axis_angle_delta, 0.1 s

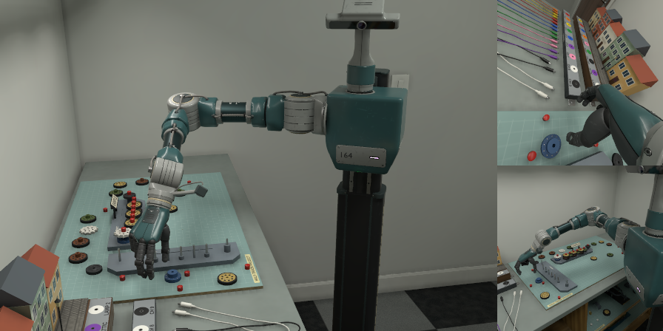R 531 -389 78, 0 1 -100, 100 1 0, 66, tips 15 7 124, 24 87 126, 6 87 125, -10 40 66, -21 39 59. Base. Camera 1489 213 702, -89 -34 -32, -35 94 -1

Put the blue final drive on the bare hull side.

position: -0.6 0.1 -0.1; rotation: 0.01 0.02 -1.00 0.8; gripper: 6.5; thumb: 0.0 0.0 0.0; index: 0.0 -0.1 0.0; middle: 0.0 0.0 0.0; ring: 0.0 0.0 0.0; little: 0.1 0.0 0.0
base: 0.0 0.0 0.0
